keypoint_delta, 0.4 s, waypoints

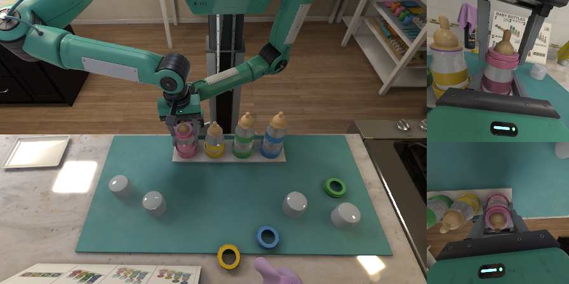R -101 551 458, 0 100 -1, -99 -1 -12, 58. L -101 601 452, -1 4 -100, -100 0 1, 58. Base. Camera 668, -2 80 60, 100 2 0

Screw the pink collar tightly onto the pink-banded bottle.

R500503500476500444527501557 L500501500508498499491498500 B500500500
